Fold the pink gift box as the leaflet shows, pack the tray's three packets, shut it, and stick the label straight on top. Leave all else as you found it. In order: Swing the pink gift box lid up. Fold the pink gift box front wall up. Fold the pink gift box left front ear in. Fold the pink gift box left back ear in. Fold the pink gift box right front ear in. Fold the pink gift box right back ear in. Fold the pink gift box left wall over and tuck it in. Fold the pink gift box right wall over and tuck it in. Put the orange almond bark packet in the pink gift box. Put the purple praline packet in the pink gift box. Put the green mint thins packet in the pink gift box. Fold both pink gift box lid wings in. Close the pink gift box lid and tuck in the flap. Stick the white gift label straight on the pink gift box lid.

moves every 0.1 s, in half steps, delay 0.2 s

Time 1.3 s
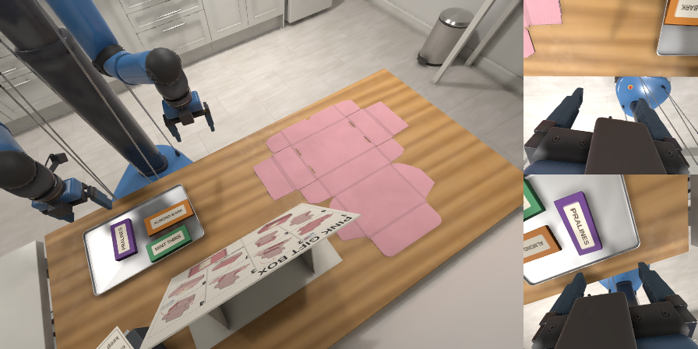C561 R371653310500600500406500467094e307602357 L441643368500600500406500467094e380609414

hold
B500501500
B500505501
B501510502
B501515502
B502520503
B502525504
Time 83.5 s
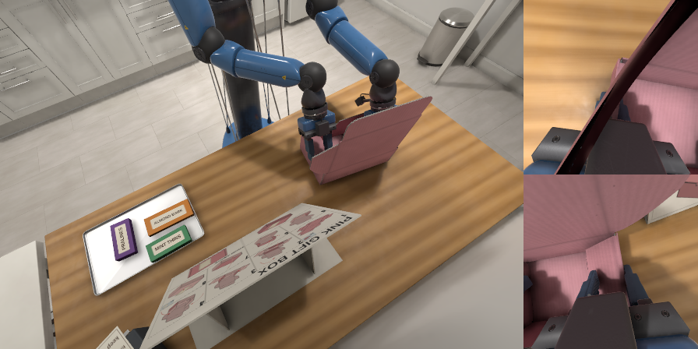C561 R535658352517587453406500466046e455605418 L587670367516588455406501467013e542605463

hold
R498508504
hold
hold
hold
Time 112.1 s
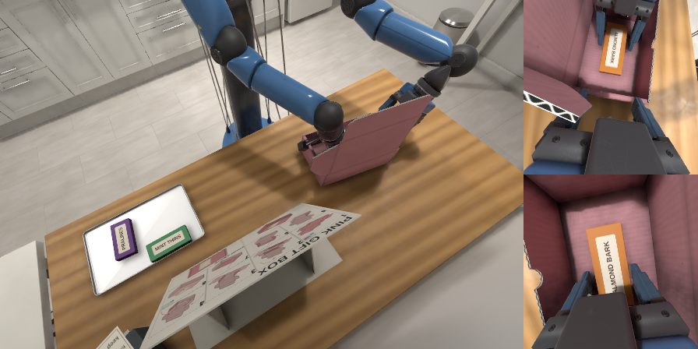C561 R552670361531594512535500406069e472597401 L586655375449584482466500594080e564595445

R494404499500502500500
R457434499500510500500
R418470495501518502500
R400488495503522500500
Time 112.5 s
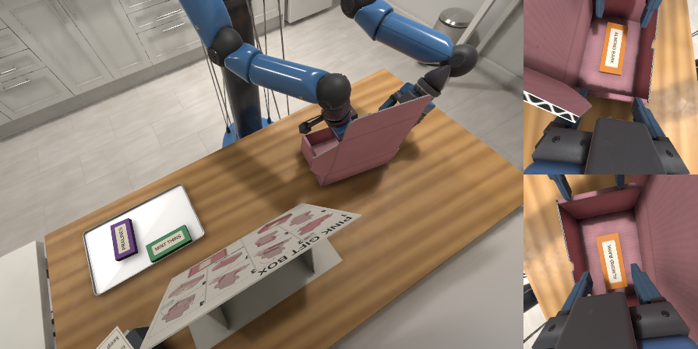C561 R551650361532594510533499406069e470599403 L586655375449584482466500594080e564595445

R397490495502524499500
R397490492500524500500
R399492488501524502500
R399496482501526502500
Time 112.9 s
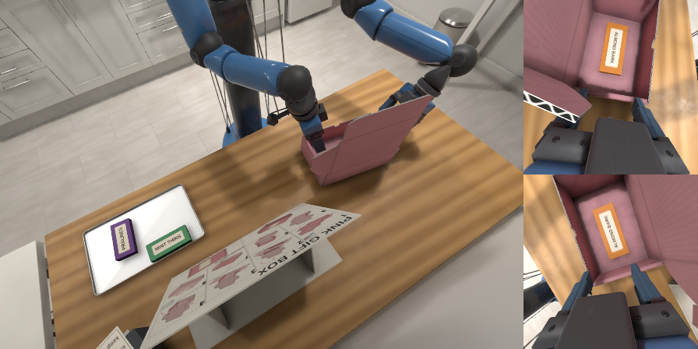C561 R529646360534594505517500401069e455604411 L586655375449584482466500594080e564595445

R399498475500526500500
R401502468500526500500
R402504464500526503500
R403506461500526503500
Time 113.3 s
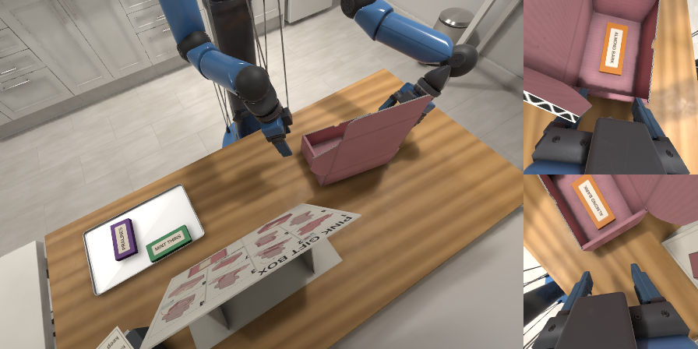C561 R507645356534594499498500400069e444607420 L586655375449584482466500594080e564595445

R403506461500526500500
R403506461500526500500
R403506458498526501500
R401506460500526503500
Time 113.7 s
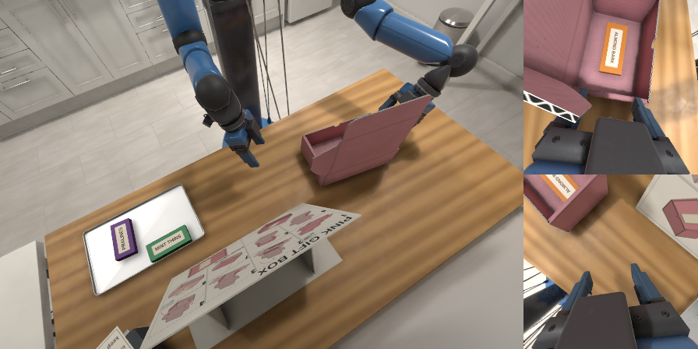C561 R488646349534594493481500402069e440607425 L586655375449584482466500594080e564595445

R401506460500526503500
R403506458498526501500
R401506460498526501500
R401506460501526502500
